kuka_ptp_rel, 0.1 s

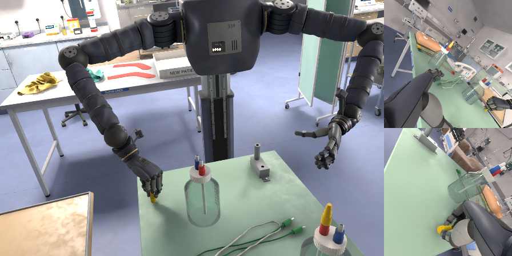R joints 70 72 -113 101 112 -12 -64, 453 -324 30, 19 -5 -98, 48 87 5, 1, tips 15 33 124, 16 56 126, 7 43 71, -10 40 64, -21 39 57. L joints 64 65 -114 99 48 32 93, 463 170 141, -7 -96 -26, -100 7 0, 96, tips 15 30 112, 21 -124 112, 4 -124 114, -13 -125 110, -29 -120 89. Torso joints 771. Base. Camera 1173 -233 652, -87 7 -48, 12 99 -8

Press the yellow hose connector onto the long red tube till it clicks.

R: PTP_REL {A1 0.35, A2 0.20, A3 -0.12, A4 0.24, A5 -0.32, A6 -0.19, A7 0.39}
R: GRIP(0.0)
R: SET_middle({middle_x 0.0, middle_y 0.0, middle_z -1.2})
R: SET_ring({ring_x 0.0, ring_y -0.1, ring_z -1.2})
